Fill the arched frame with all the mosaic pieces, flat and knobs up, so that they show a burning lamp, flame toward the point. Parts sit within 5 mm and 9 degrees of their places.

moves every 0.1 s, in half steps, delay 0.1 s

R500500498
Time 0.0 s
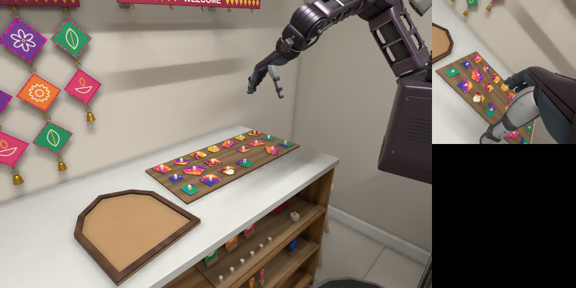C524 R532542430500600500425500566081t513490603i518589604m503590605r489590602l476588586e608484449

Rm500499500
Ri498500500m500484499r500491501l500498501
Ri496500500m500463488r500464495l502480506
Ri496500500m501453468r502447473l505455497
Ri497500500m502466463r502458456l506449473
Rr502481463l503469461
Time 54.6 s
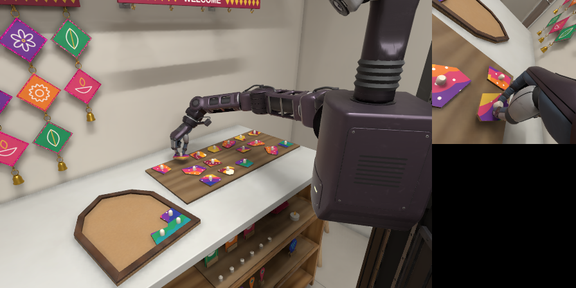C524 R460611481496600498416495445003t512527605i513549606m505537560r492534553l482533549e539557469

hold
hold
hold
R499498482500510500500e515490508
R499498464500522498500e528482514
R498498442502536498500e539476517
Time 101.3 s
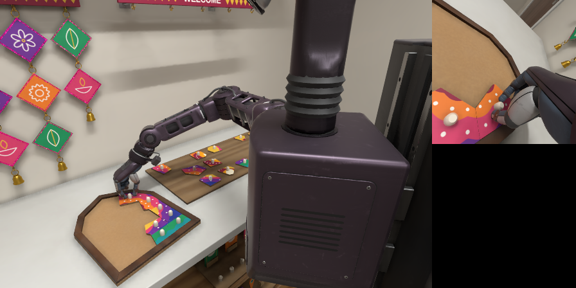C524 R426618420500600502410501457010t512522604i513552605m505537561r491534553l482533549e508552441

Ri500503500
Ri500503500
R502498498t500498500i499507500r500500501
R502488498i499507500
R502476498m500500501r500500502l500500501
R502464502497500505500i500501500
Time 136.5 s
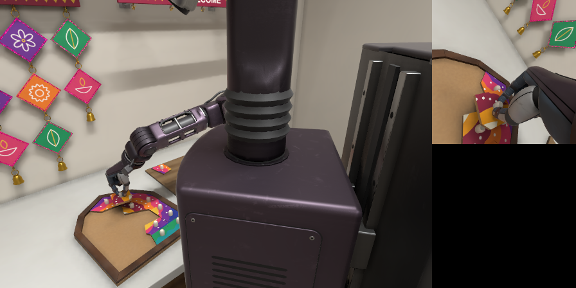C524 R424609408496600502405495531003t512527604i513549606m505537561r492533554l482533548e507552429

R485512466500502500500
R493506483
hold
R500498498
R500498498
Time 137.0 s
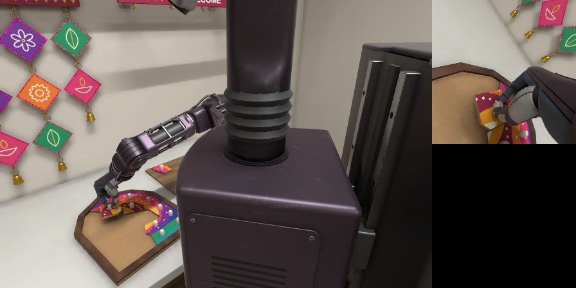C524 R420612400496600502406496533003t512527604i513549606m505537561r492533554l482533548e499554428

R500500498
R498504500
R496512503
R498516500
R500518498
R502516498
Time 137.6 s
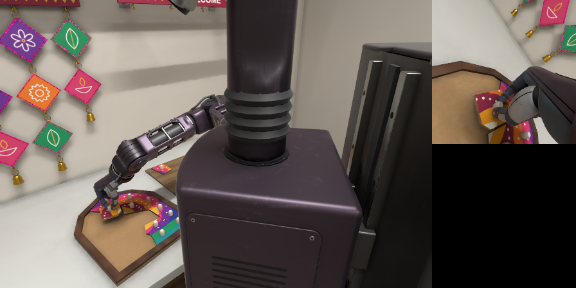C524 R419614400496600502406496533003t512527604i513549606m505537561r492533554l482533548e499555428

R500512500
R500508502
R500506502
R503502504
R503500506
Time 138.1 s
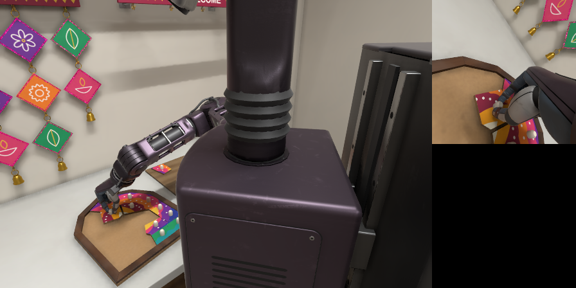C524 R419618401496600502406496533003t512527604i513549606m505537561r492533554l482533548e498556428

hold
R500500500t501502500i500499500
Rt500501500
Rt500499500i500501500
Rt500497500i500503500
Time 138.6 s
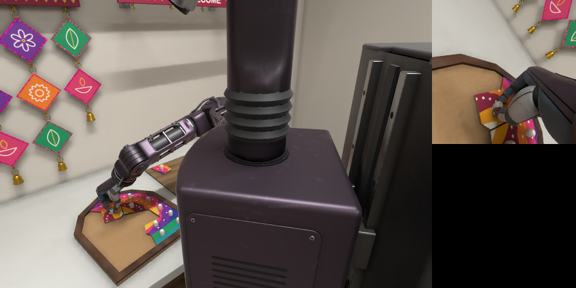C524 R420618402496600502406496533004t513527605i513550606m505537561r492533554l482533548e499556428

Rt500495500i500505500
R502500498i499507500m500500501r500500501l500500501
Rt500498500i499505500
Rm500500501r500500501
Rm500500501r500500501l501500501
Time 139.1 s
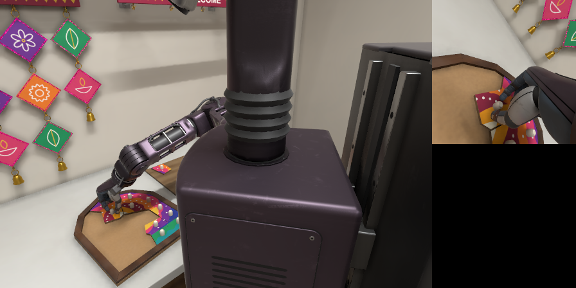C524 R420618402496600502406496533012t512522605i513556606m505537561r492533554l482533549e499556428

hold
R500498498t500498500i500502500
R500488498
R500476498
R504466499
R510460501500500502500
R525460506
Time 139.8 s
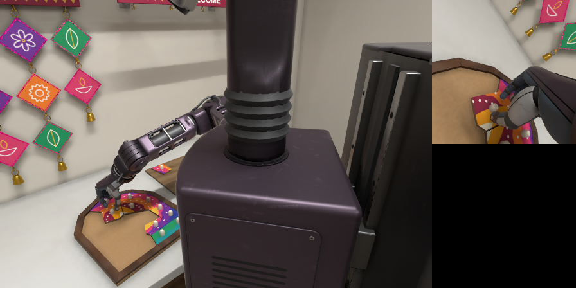C524 R420614402496600502406496533015t512520605i512559606m505537562r492533555l482533550e500555428

R538468511
R529482508
R512494502
hold
hold
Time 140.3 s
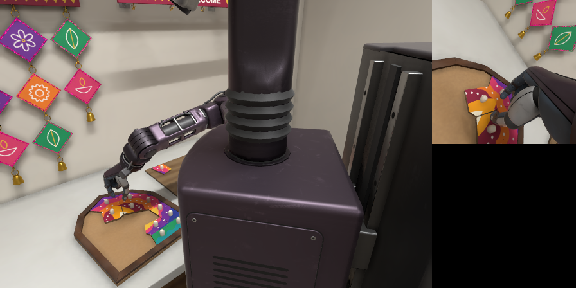C524 R426607404495600502406495533015t512520605i512559606m505537562r492533555l482533550e508553429

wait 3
R500500500
hold
hold
R500500498
hold
R509500505500504500500
R527500516500512500500
R547498530500520500500
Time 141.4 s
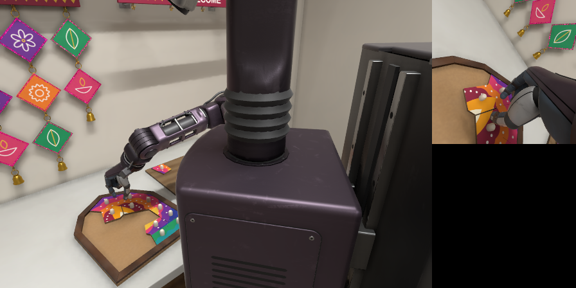C524 R427608405495600502406495535015t512520605i512559606m505537562r492533555l482533550e509553429

R567498543500528500500
R583500557500536500500
R594500565500540500500
R601498570500542500500
R603500570500544498500e598488476
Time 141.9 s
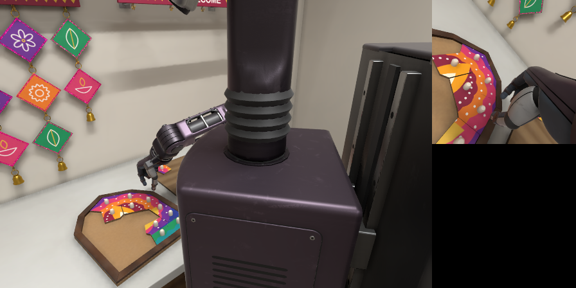C524 R447608419495600503421495561015t512520605i512559606m505537562r492533555l482533550e527551428

R603500570500546498500e593492470
R599500570500544500500e588492465
R601500572500544500500e583490460
R601500572502544498500
R601500572502544498500
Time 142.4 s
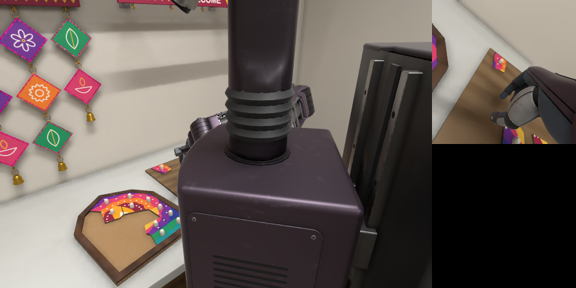C524 R474608438497600504451495587015t512520605i512559606m505537562r492533555l482533550e551548420

R601498570500544498500
R601498570500544500500
R601500570500544500500e536498468
R601500572500546498500e530504473
R599500570502544498500e519502481
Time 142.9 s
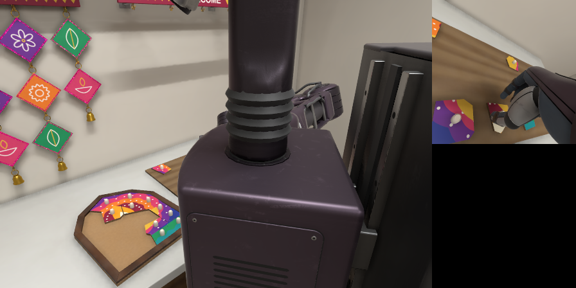C524 R502608457499600504489496599015t512520605i512559606m505537562r492533555l482533550e565545410

R599498570502544500500
R599498570502544500500
R600498572500544498500
R601500572500546498500
R599500570502544500500
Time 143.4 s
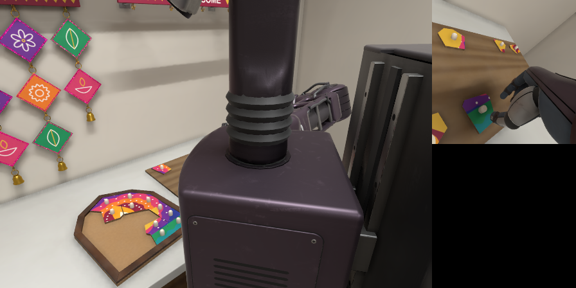C524 R529608477501600503529497596015t512520605i512559606m505537562r492533555l482533550e569545407

R599500570502544500500e481518521
R592498565502542498500
R577498555500534498500
R557498544502526498500
R537500529502518498500
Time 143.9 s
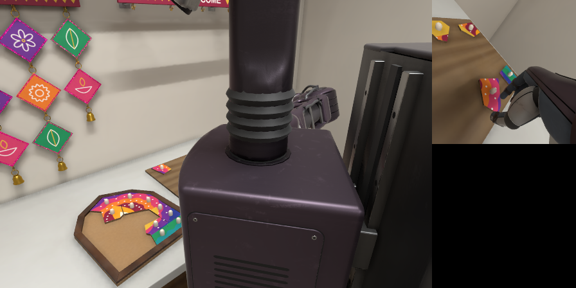C524 R553608494501600503561497579015t512520605i512559606m505537562r492533555l482533550e564547411

R518500515502510498500
R507498505
hold
R498498498500500500500
hold
hold
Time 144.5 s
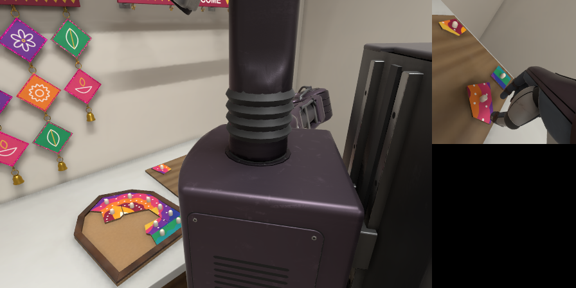C524 R557608497502600503566496575015t512520605i512559606m505537562r492533555l482533550e561548414

R497508510
R497518523t500501500i500498500
R498526529
R498530525t500502500i500497499
R498528514t500502500
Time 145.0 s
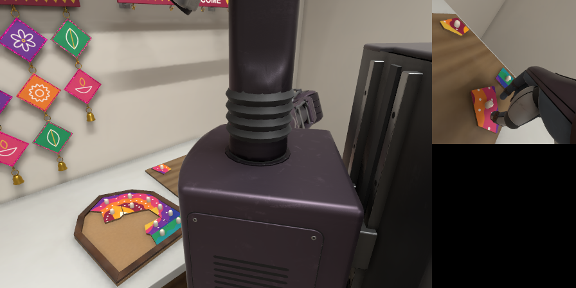C524 R557613502502600503566496575013t512521605i513557606m505537562r492533555l482533550e556551417

R499524506t500502500i500499500
R498520500
R498514498
hold
R497500496
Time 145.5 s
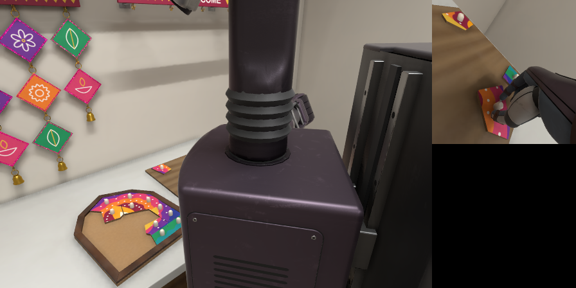C524 R557618504502600503566496575011t513523605i513556606m505537562r492533555l482533550e551553420

hold
Rt500505500i500494500
hold
Rt500505500i501493500
Rt500505500i501493500
Rt500501499i500496499
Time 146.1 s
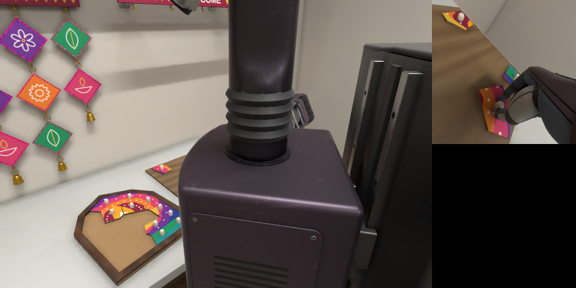C524 R557618503502600503566496575004t513527605i513550606m505537562r492533555l482533550e551553420

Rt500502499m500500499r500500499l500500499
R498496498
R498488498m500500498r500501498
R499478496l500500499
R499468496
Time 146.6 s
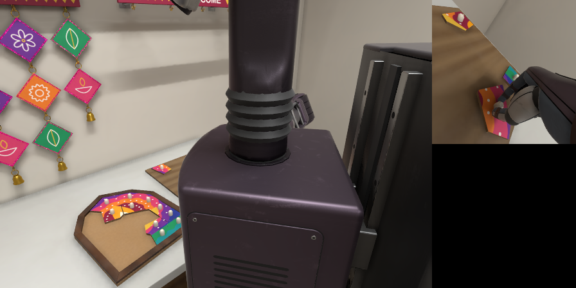C524 R557618504502600503566496575003t512527605i513549606m506537561r492534554l482533549e551553420

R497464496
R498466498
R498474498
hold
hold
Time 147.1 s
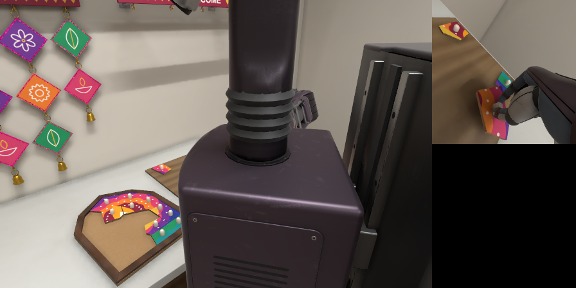C524 R557610503502600503566496575003t512527604i513549606m506537560r492534553l482533548e554550419

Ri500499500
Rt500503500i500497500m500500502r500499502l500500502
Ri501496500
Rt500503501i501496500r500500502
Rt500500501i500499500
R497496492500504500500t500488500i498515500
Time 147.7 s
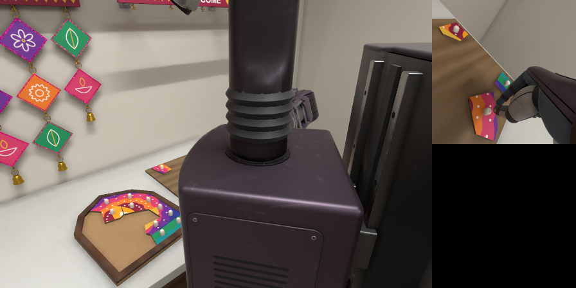C524 R557610503502600503566496575000t513532604i514544605m506537562r492534555l482533550e554550419

R496494484500508500500
R494492475500512498500i499513499
R493490469500516498500
R494490473500514500500t500499500
R495494480500510500500
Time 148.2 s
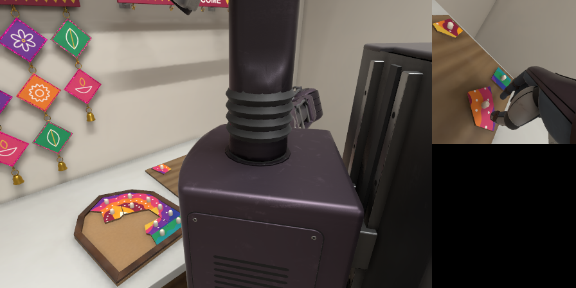C524 R556608499503600503572495569015t513520604i513558605m506537562r492534556l482533550e556549417

R496496488
R497498494500502500500
hold
hold
hold
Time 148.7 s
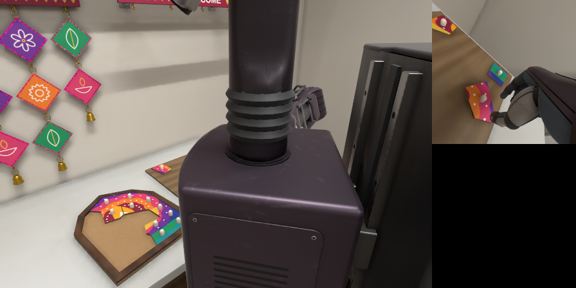C524 R556608497503600503576496565015t513520604i513559605m506537562r492534556l482533550e558548416

hold
R496498499
hold
R495498497
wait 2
R501508510
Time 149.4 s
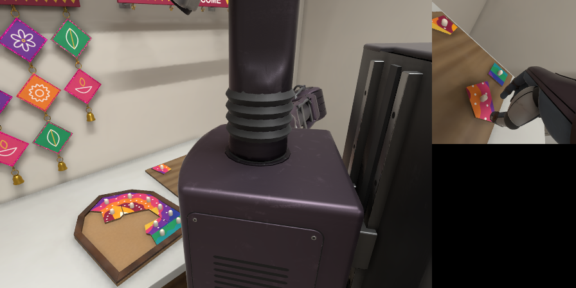C524 R555608497503600503576496565015t513520604i513559605m506537562r492534556l482533550e558548416

R503518524t500501500
R500526528t500503500i500498500m500500499r500500499l500500499
R500530524i500497500m499500500r499500500l501500500
R500528516i500498500r500500499l500500499
R501526506t499500500i500501500m500500501r500500501l501500500
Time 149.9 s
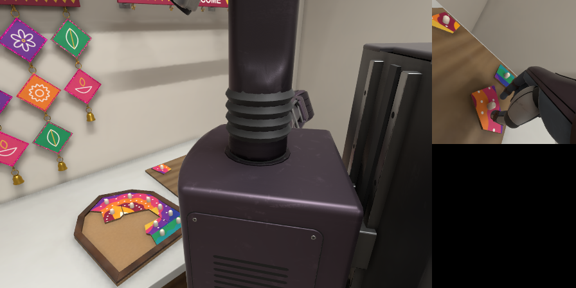C524 R556614502503600503576496565012t513522604i513557605m505537562r491534555l482533550e551551420

R500520500t500502500i500498500m501500500r500500499l500500499
R498512498t500499500i499500500r500500501l500500501
R498504498t500502500i500498500m500500499r500500499l500500499
Rt500499500m499500500r500500501l500500501
Rt500501500i500499500
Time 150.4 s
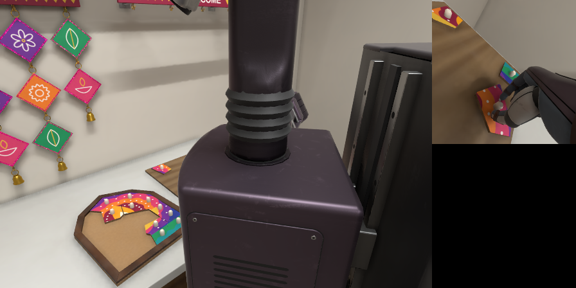C524 R557618503503600503576496565010t513523604i513556605m505537562r492534555l482533550e548553422

Rt500505500i500495500m500500501
Rt500505500
Rt500505500i500495500
R499498496t500505500i501495500
Rt500505500i501495500
Rt500502499i500497499m500500499r500500499l500500499
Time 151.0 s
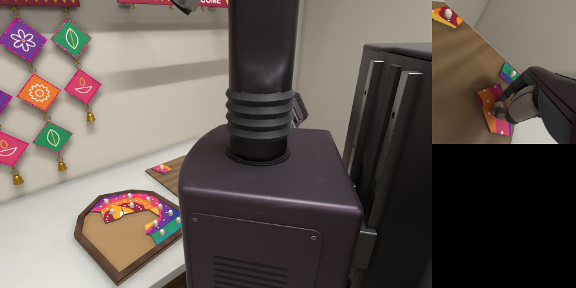C524 R556618503503600503576496565003t513528605i513551606m505537562r492534556l482533551e548553422

Rr500500498l500500498
R497492496m500500498
R497484496i500499499
R499472496
R499464496
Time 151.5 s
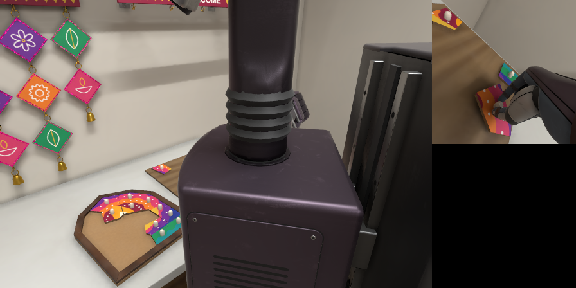C524 R556616503503600503576496565003t513528604i513550605m505537561r492534554l482533549e548552421

R497464496
R498472498
R498482498
hold
hold
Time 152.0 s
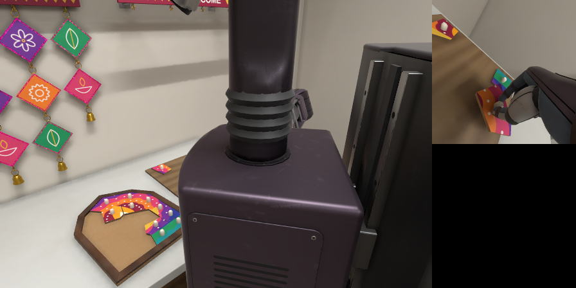C524 R556609503503600503576496565003t513528604i513551605m505537561r492534554l482533549e551550420

hold
R484498488500490500500
R468498474498478500500
R450498461498466500500
R434498451498456502500
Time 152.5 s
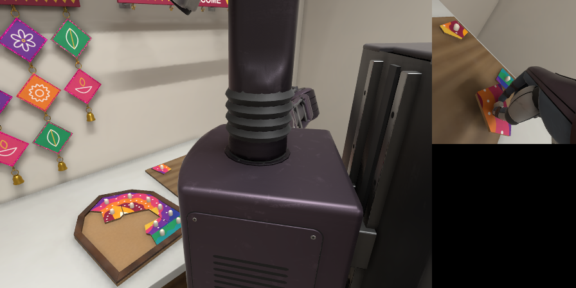C524 R552609500503600503568496573003t513528604i513551605m505537561r492534554l482533549e554549418

R423500443496448503500
R414500438496442503500e540494468
R412500436496440503500e532498473
R410498434496438503500e527496476
R410498434494438501500e518494483
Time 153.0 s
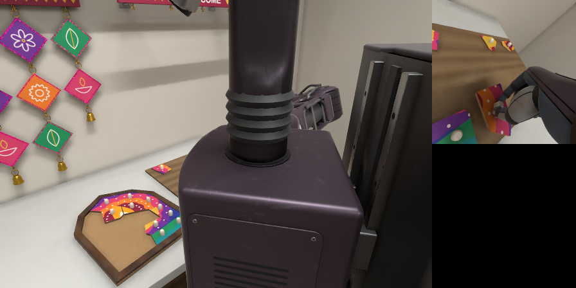C524 R532609485500600501526499597003t513528604i513551605m505537561r492534554l482533549e565546410

R410500436494438501500
R408502437494438501500
R410502436496438501500
R410500434496438499500
R410500434496440499500
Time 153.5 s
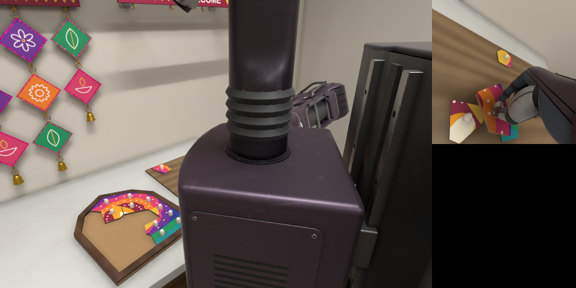C524 R509609468501600498470502596003t513528604i513551605m505537561r492534554l482533549e568544408

R410500436494440499500e479500519
R410500436494440499500
R410500436496438499500
R410500434498438498500
R410500434497440496500
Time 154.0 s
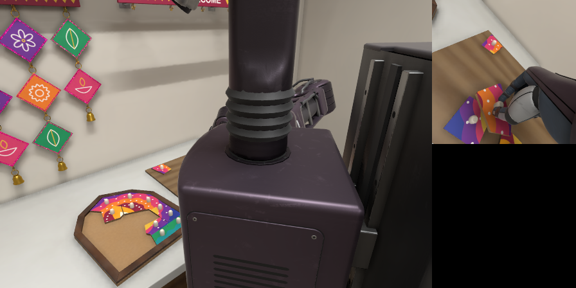C524 R486609451505600496425506566003t513528604i513551605m505537561r492534554l482533549e561543413

R410500434497440496500
R410500434497440496500
R410500434497440496500
R410500434497440496500
R412500434497438496500
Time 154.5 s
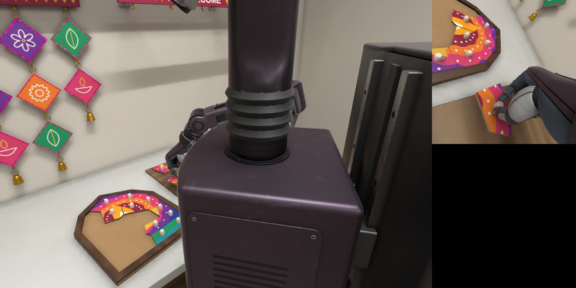C524 R462610434511599498402511516003t513528604i513551605m505537561r492534554l482533549e546545422

R412500434499440496500
R412500434500440498500
R412500434500440498500
R412500434502440498500
R412498434502438498500
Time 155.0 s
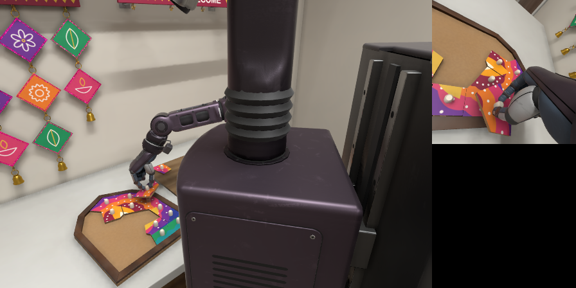C524 R440610417513599504408514462003t513528604i513551605m505537561r492534554l482533549e522551429

R414498434502440498500e382512493
R414498434504440497500e376512482
R414500436504440497500e377510472
R427506442502448498500e396516467
R441508454502458500500e414514466
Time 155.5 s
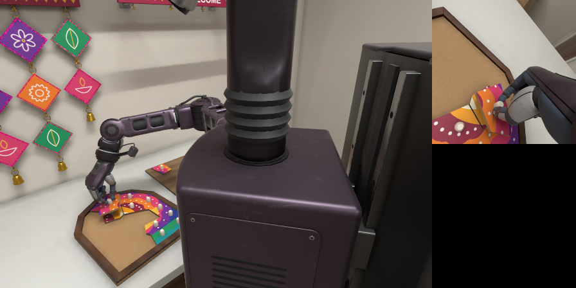C524 R417610401512599513442517420003t513528604i513551605m505537561r492534554l482533549e491555426

R461508465502470502500
R474506477502480502500
R488502488
hold
hold
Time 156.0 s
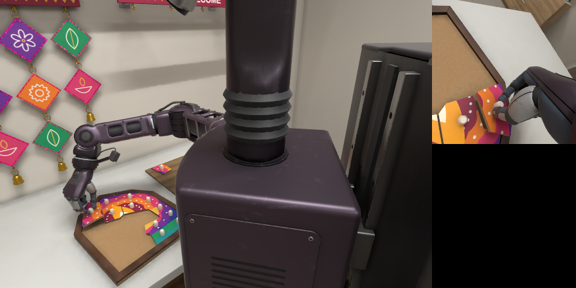C524 R408612395509598516459518411003t513528604i513551605m505537561r492534554l482533549e477558420

hold
hold
hold
R504498499
hold
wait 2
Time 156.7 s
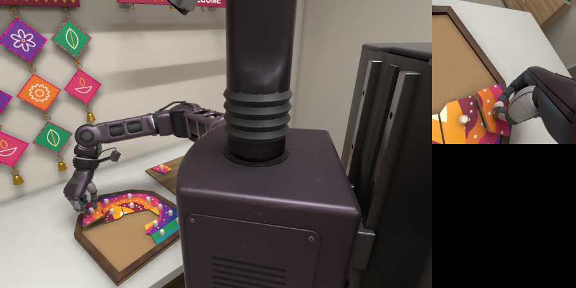C524 R409612395508598516459518411003t513528604i513551605m505537561r492534554l482533549e477558420

R500504498502498498500
R500508498
R502510498
R502510498
R502512498
R502510498
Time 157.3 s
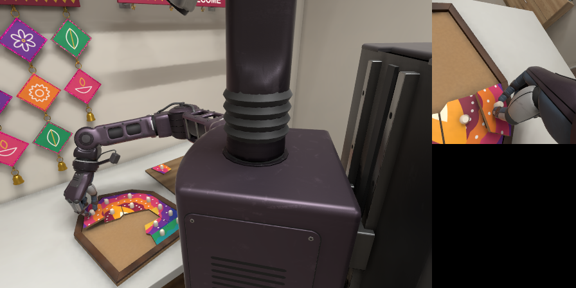C524 R409614395509598517460519411003t513528604i513551605m505537561r492534554l482533549e476558419

R499506496
R497502494
R497500492
R499498492
R501500496497500505500
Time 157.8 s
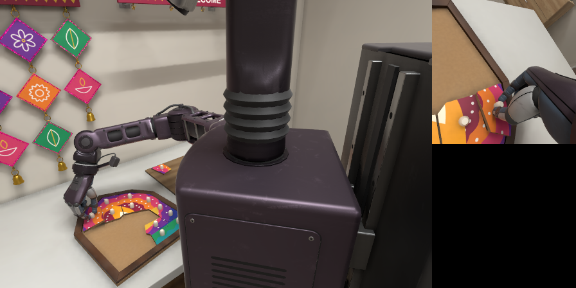C524 R408616394509598517460519411003t513528604i513551605m505537561r492534554l482533549e476559419

R502502500491500507500
R502506502485500508500
R502506502483500509500
R504506501485500508500
R504506501487500510500
